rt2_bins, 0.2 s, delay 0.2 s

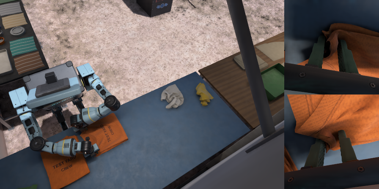R 570 44 818, 1 16 -99, 0 99 16, 25. L 347 48 817, 1 16 -99, -1 99 16, 23. Base. Camera 1091 51 2323, -45 33 -83, 52 85 6

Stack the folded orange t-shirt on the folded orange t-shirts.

0 127 129 128 129 127 128 208 128 130 128 127 128 128 213 128 128 128
